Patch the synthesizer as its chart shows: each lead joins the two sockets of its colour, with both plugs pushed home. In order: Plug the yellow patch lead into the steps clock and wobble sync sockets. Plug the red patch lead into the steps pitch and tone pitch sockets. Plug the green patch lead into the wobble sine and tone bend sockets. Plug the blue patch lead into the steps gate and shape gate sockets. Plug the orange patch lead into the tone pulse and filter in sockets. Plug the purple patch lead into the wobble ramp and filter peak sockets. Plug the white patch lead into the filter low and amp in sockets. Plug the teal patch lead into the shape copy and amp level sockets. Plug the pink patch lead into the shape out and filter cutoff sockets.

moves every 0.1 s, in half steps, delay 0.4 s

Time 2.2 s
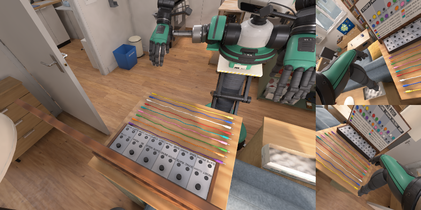C546 R499587409500600499466499406096t515488623i521606624m504606625r487607622l472604602e503594495 L584576335500600500533500594096t515512623i521394624m504394625r487393622l472396602e665566380

hold
Lm500502500
Li498500500m500519499r500511501l500502501
Li496500500m500544485r500542494l502524507
Li495500500m501556462r502564467l506554496
Lm502543456r503553448l507562468
Li498500500m502519468r502525453l504539454
Ll502513462
Lm501501494l500499483
Lm500500495r500499497
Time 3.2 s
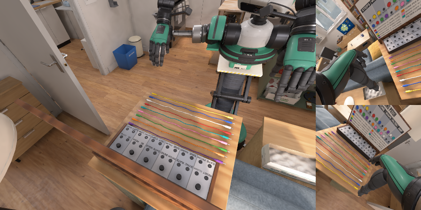C546 R499587409500600499466499406096t515488623i521606624m504606625r487607622l472604602e503594495 L584577335500600500533500594076t515512623i517395624m505447601r488448604l476435606e665566380

Rm500498500 Lr500500498l501500498
Ri498500500m500481499r500489501l500498501 Ll501500499
Ri496500500m500456485r500458494l502476507
Ri495500500m502444462r502436467l506446496
Rm502457456r503448447l507438468
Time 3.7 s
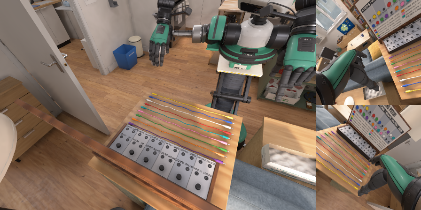C546 R499587409500600499466499406096t515488623i521606624m504606625r487607622l472604602e503594495 L584577335500600500533500594072t515512623i516395624m506456575r490460567l478461561e665566380

Ri498500500m502481468r502476454l504461454
Rm501495486r501496475l502487462
Rm500499494r500500493l500501483
Ri499499500m500500495r500500497l501500495
R500494500t500506501i499494501l501500498 L500494500t500494501i499505501
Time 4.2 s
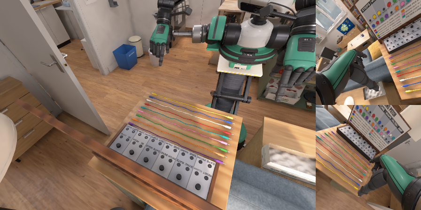C546 R499587409500600499466499406071t515488623i516604624m506544582r490540574l478538577e503594495 L584577335500600500533500594072t515512623i516395624m506456574r490460566l479461560e665566380

R500484500t500511501i500489501r500500499 L500484500t500489501i499511501
R500484500t500512501i500486501l500500499 L500484500t500488501i500511501
R500490500t500513500i500487500 L502492501t500487500i500512500
Rt500513500i500487500 L501496503t500487500i500513500
Rt500513500i500488500 Lt500487500i500513500
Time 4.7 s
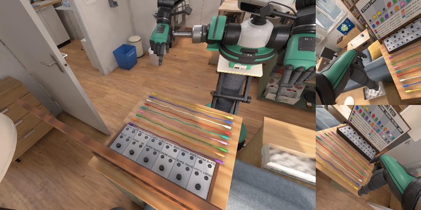C546 R499585409500600499466499406063t515493624i515599625m506544574r490540567l479539560e503595493 L584575335500600500533500594063t515507624i515400625m506456574r490460566l479461560e665565381

Rt500514500i500487500 Lt500486500i500513500
Rt500512500i500488500 L500500500t500488500i500512500
Rt500510500i500488500 Lt500490500i500512500
R502494501t500508500i500488500 L500492500t500492500i500512500
R503478503t500509500i500495500e502488496 L501476503t500492500i500510500e489502500
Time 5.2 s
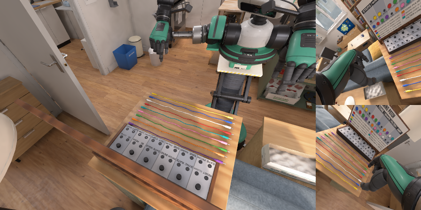C546 R499584409500600499466499406036t515511624i515580625m506544574r490540566l479539560e503596491 L584574335500600500533500594037t515489624i515418625m506456574r490460566l479461560e665564381

R500462504t500509500i500495500e503472497 L502460505t500491500i500505500e482496501
R501450503497500501500t500505499i501493498m500500499r500500499e503460497 L502450505497500501500t500499500i500502500e484480507
R503446503t500499500i500499500m500500501e503468477 L501446503t501489497i502513496m500500498r500499498l500500498e478476512
R502452501t500501500i500499500m500500501e503472477 L500452500t500498500i500501500m500500501r500499500l500500499e478474512
R499460497t501512497i501490497m500500499r500501498l500500498e504466491 L499462497t500493499i500505499m500500499r500500499e485472511
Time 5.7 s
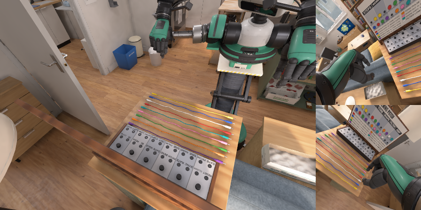C546 R499581409500600499466499406013t515526624i515565625m506544574r490540566l479539560e503595490 L584570335500600500533500594014t515475624i515435625m506456574r490460566l479461560e663565381

R499468497t502524492i503478491m500500497r500500497l501500497e503464499 L499470497t501488497i502509497m500500497r500500498l500500498e491472507
R501466498t502525491i504477490r500500497e503466497 L500468500t502480492i504519492m500500497r500500497l501500497e490474509
R502466501t499492503i498511504m500500501r500500502l500500502e504468495 L502464501500500500500t499505502i499494502m500500501r500500501l500500501e489474511
R500466500i498512504r500500502l500500502e504468495 L500466500t499510503m500500503l500500502e487474510
R499464497t499490503e504464495 L499466497i498489503r500500502l500500502e487472510
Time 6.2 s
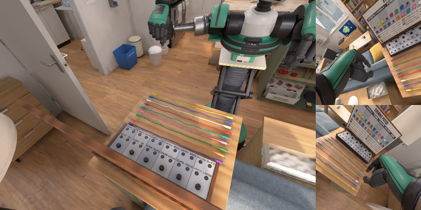C546 R499568409500600498466498406000t516535623i516556624m506544574r490540565l478539559e504586487 L584557336500600499533501594003t515466624i516441624m506456574r490460565l479461559e658558384

R499468497502500501500i499505501r500500501l500500501e503464497 L499470497i499495501r500500501l500500501e485478509
R501478498e504474502 L499482497e487488505
R501492498e504488502 Le490500502
L501500498500500500500i499500500
L500504500l501500500
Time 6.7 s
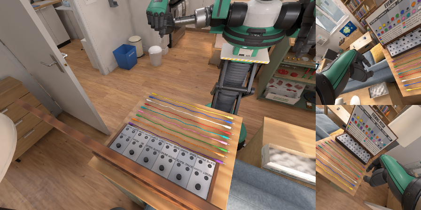C546 R499558409500600499466499406006t515531624i516562625m506544574r490540565l479539559e505575486 L584547336500600499533500594007t515469624i516438625m506456574r490460565l478461559e654549387

hold
hold
B501499500
B506492497
B513481493
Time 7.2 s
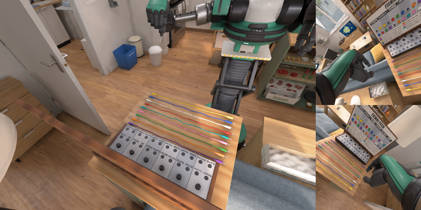C546 R499557409500600499466499406007t515531624i516562625m506544574r490540566l478539560e505573486 L584547335500600500533500594007t515469624i515437626m506456574r490460566l479461560e653550387

R488504497501500498500 B521469489
R480508496 B528461486
B532456485
B531456485
B528460486
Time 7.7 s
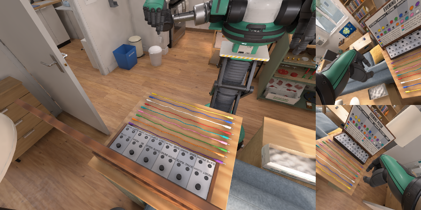C546 R494556409499600499465498406007t515531624i516562625m506544574r490540566l478539560e501573486 L578546335499600499534501594007t515469624i515437626m506456574r490460566l479461559e648549386

B522468489
B515479493
hold
B501498499
B500499499
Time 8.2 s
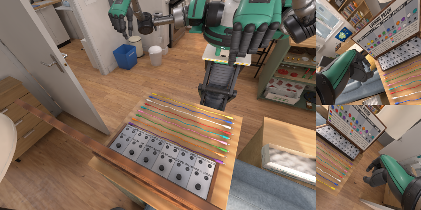C546 R460558409500600499460500408007t515531624i516562625m506544574r490540566l478539560e475573486 L540547330501600500539500592007t515469624i515437626m506456574r490460566l479461559e617549378

B502498499
B502497499
B502496499
B503496499
B504496499
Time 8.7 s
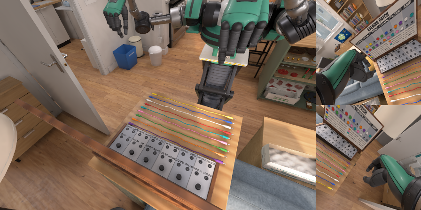C546 R458556410499600499459499409007t515531624i516562625m506544574r490540566l478539560e468573486 L536546330500600500540501591007t515469624i515437626m506456574r490460566l479461559e608549376

B504495498
B504495498
B504494498
B505493498
B506492497
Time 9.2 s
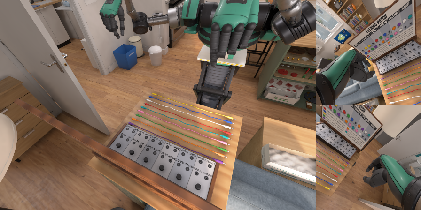C546 R453557410500600499459499409007t515531624i516562625m506544574r490540566l478539560e466573486 L532547330500600500541500591007t515469624i515437626m506456574r490460566l479461559e606549376

B506492497
B505492497
B506492497
B506491497
B506491497
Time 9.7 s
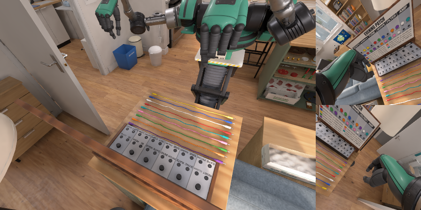C546 R448557410500600499458499409007t515531624i516562625m506544574r490540566l478539560e462573486 L526547329500600500542500591007t515469624i515437626m506456574r490460566l479461559e601549375

B506491497
B507491497
B506492497
B506492497
B506492497
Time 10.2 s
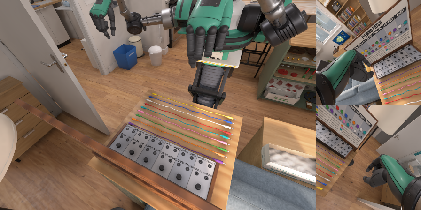C546 R442557411500600499457499410007t515531624i516562625m506544574r490540566l478539560e457573487 L519547329500600500543500590007t515469624i515437626m506456574r490460566l479461559e594549374

B506492497
B505492497
B505492498
B505493498
B505494498
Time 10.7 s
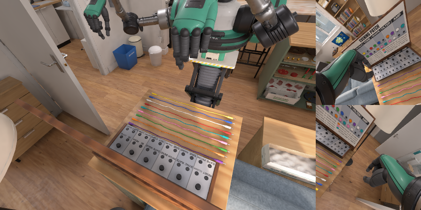C546 R436557411500600499456499410007t515531624i516562625m506544574r490540566l478539560e450573487 L511547329500600500544500590007t515469624i515437626m506456574r490460566l479461559e586549372

B504495498
B504495498
B503495498
B503496499
B502497499
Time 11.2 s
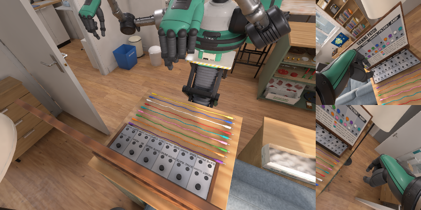C546 R431557412500600499455499411007t515531624i516562625m506544574r490540566l478539560e446573488 L505547328500600500545500590007t515469624i515437626m506456574r490460566l479461559e581549372

B502498499
B501498499
hold
hold
hold
